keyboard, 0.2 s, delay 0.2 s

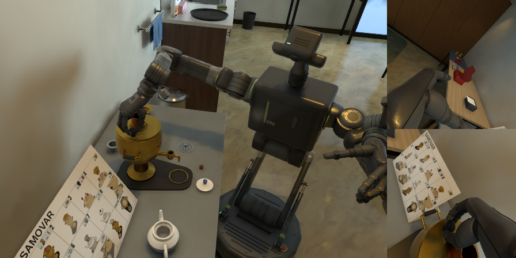R -180 635 831, 0 100 0, -86 0 -51, 21, tips 15 30 124, 24 65 125, 6 67 126, -10 41 57, -22 41 51. L 377 456 471, -93 24 -26, -27 1 96, 96, tips 15 12 123, 21 -106 124, 4 -106 125, -13 -107 122, -28 -104 102. Base. Camera 921, 4 60 80, 100 -6 0

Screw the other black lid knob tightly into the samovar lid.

R> d1 e24 x15
